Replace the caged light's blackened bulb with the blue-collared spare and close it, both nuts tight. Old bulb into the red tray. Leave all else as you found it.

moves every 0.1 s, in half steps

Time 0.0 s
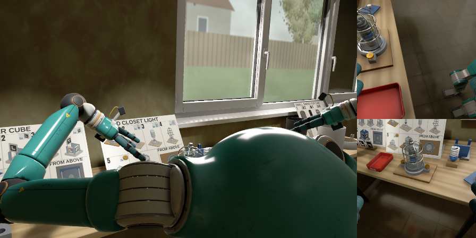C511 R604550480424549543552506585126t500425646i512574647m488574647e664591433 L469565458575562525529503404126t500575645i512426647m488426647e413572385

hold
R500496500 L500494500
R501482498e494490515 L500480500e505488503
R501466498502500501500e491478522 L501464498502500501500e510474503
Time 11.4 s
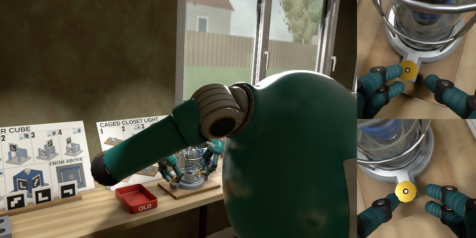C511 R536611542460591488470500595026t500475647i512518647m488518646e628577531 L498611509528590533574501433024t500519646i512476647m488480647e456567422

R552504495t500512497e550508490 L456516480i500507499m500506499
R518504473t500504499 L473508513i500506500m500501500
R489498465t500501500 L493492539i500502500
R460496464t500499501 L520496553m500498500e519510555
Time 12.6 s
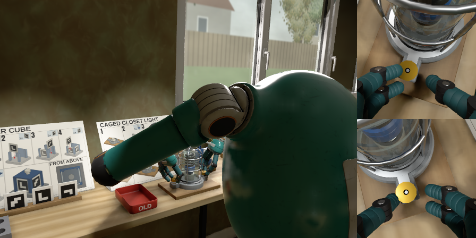C511 R536611542460591488470500595026t500475647i512518647m488518646e628577531 L498611509528590533574501433025t500520645i512476647m488479647e456567422

R552504495t500512496 L456516480i500507499m500506499
R518504473t500504499 L473508513i500506499m500501500
R490500466t500501500 L494492538i500502500
R462496465t500499501 L521496551
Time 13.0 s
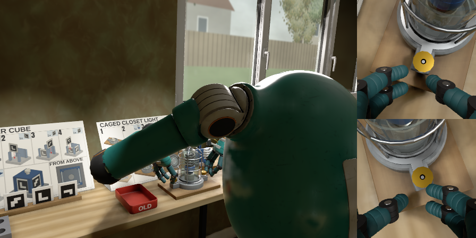C511 R539612537460591488471499596021t500481645i512522647m488518646e634579530 L494613513529591531574500433021t500520645i512482646m488482646e455566423

R440492472 L537498555m500499500
R434494484 L544496541t500498500
R446498504i500490497e447498502 L537496515t500493499
R473502522i500496499m500493499e472496502 L526498480
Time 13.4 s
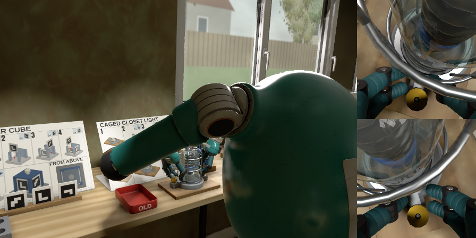C511 R527611536460591487470500595021t500481646i512518646m488520647e622578531 L503612518529591531574499433021t500520646i512482647m488482646e459567432

R507502535i500499500 L508500459
R540502536m500499500 L483506446t500499500e486504444
R564504528i500501500 L461512440t500501500m500510498
R571506519 L453512456t500501500m500513497
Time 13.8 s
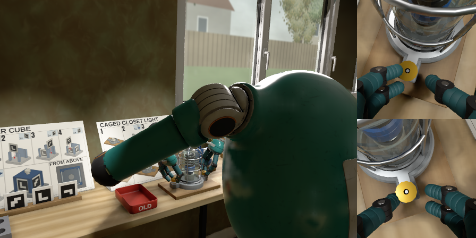C511 R536611542460591488470500595026t500475647i512518647m488518647e628577531 L498611509528590533574501433024t500519645i512476647m488480647e456567422

R552504495t500512497 L455516479m500506499
R519504472t500504499 L473510513i500506499m500501500
R489498465t500501500 L494494538i500501500m500499500
R461496467t500499500e461510493 L521496551
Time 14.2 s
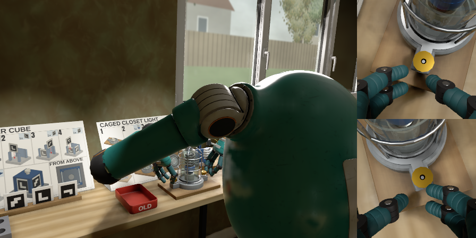C511 R538612537460591488470499596021t500481645i512522647m488518647e634578530 L494613512529591531574500433021t500520645i512482646m488482646e455566423

R440494472e439508496 L537498555m500499500
R434494484t500499500i500493499 L544494541t500498500
R446498504i500490498 L539496516t500493499
R473502522i500496499m500493498 L526498480t500495499
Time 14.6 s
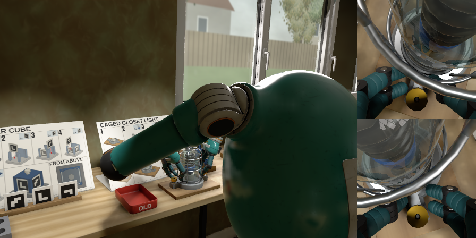C511 R527611537460591487470500595021t500481645i512518646m488520647e622578531 L503612518529591531574499433021t500520646i512482647m488482646e459567432

R507502535i500499500m500497499 L508500459t500498499
R541502534i500501500m500499500 L483506446
R564502528 L461512440t500501500m500509498
R571504519t500508498e564504494 L453512456m500513497
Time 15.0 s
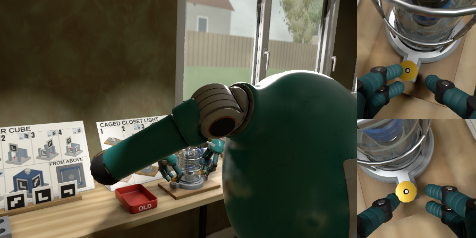C511 R536611542460591488470500595026t500475647i512518646m488519647e628577532 L498611509528590533574501433024t500519645i512476647m488479647e456566423

R553504498t500512497 L456518475i500507499m500506499
R526506489t500504499 L471512494i500506499m500501499
Rt500501500 L487498500i500502499m500499500
Rt500499500 L498500499
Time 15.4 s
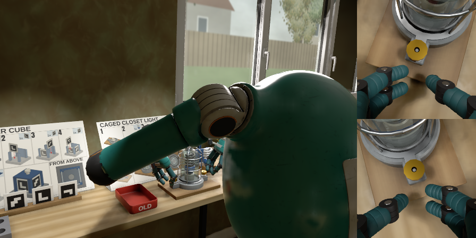C511 R541612541460591488470500595020t500481645i512518646m488519647e635578530 L493613507528591531574500433020t500520645i512483646m488482646e454565419

Li500499500
R500500500t500499500
hold
R497500492 L502500510
R490500475 L503496529
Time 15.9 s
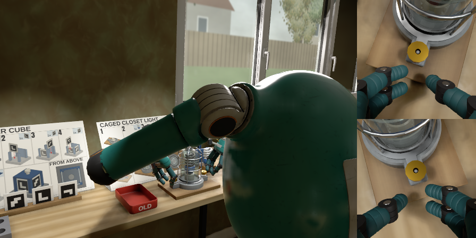C511 R540612539460591488470500595021t500481645i512518646m488519647e635578530 L493613509529591531574499433021t500520645i512482646m488482646e454565419

R473498466 L515496546e516510544
R448494469 L529498558502500501500
R435494478 L541498548
R438498493498496499500i500490498 L541496530t500494499
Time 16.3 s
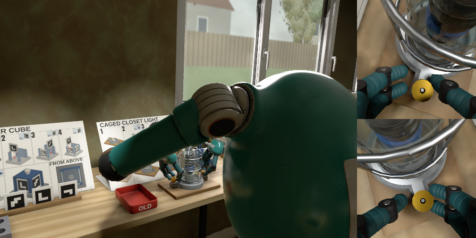C511 R531610535460591488470499596025t500480645i512521647m488524648e627578530 L500612518528591531574500433024t500523646i512482646m488482646e458567430

R458500512i500493499 L533498497t500493499
R491502531i500498500m500494499e488496505 L517500466t500498499
R526502538m500498499 L494502450t500499500
R555502533i500501500 L470510440t500501500
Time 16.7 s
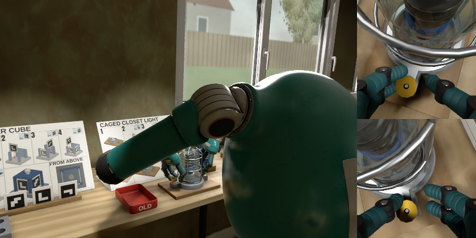C511 R529611540460590486469501595029t500472647i512518646m488518646e623577532 L502612512528590533574502433028t500519645i512478647m488471649e458568427

R570504525503502499500t500505499 L458510450m500513497
R563504508t500512497m500501500 L453514465i500509498m500510497
R535504480 L467506499i500512498m500503500
R506502467t500502499 L482496527i500505499m500499500
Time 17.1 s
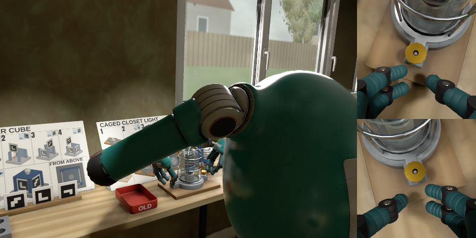C511 R540611539460591488470499595020t500481645i512518646m488519646e634577531 L494613509528590532574500433020t500520645i512482646m488483646e454566419

R475500465e476512490 L508496547i500501500m500498501
R448496469t500499500e446510495 L529496558
R433492477t500499501e436502501 L542498546i500499500
R438496493i500490499e441494506 L543496531t500494499
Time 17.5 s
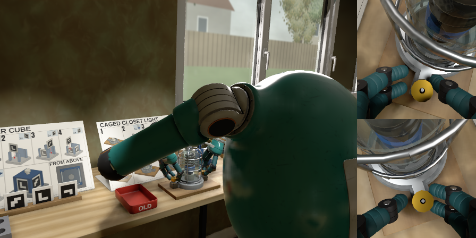C511 R530610535460591488470499595025t500480645i512521647m488524647e626579530 L500612518528591531574500433024t500523646i512482646m488481647e458566430

R460500513i500493499m500495500e461492505 L533498497t500494499
R491502531i500498500m500494499 L519498467t500498500
R524502537m500498500 L496502451
R554502534i500501500 L472510441m500506498e484500438
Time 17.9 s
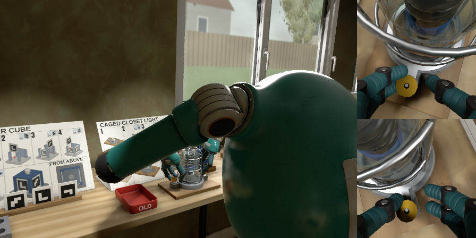C511 R530610540459590486469500595028t500472648i512518647m488518647e623577532 L501611512528590533574502433028t500519646i512478647m488471649e457567427

R569504524 L458512450m500512497e484498443
R562504507t500512497 L455514466m500510498
R539504486 L466504492i500511498m500503500
R517500493t500502499 L479498501i500504500m500500501
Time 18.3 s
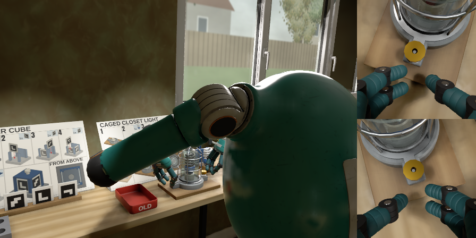C511 R541611541460591488470500595020t500481645i512518647m488518647e635577531 L493613507528591532574500433020t500519646i512482646m488483646e454566418

Rt500499500 Li500501500
R500502500 Lm500499500
Li500499500
R496500498501500498500t500494500i500506500m500506500 L501500503497504501500t500506500i500493500m500494500
R490498497501502494500 L503498511495512504500
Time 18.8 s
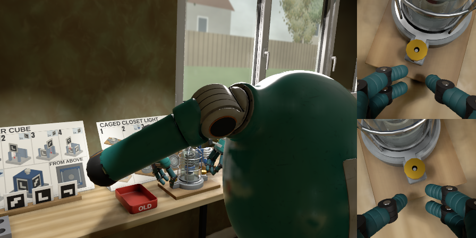C511 R541611540460591488469500595022t500479645i512519647m488519647e635577531 L493613507528591531573500432022t500520646i512481647m488481647e454565419

R483498494503506490500 L508496520494520508500
R476498490502508487500 L510496525493528510500
R471498490503508486500 L512496524490532511500
R471498490503508486500 L518496523489532512500
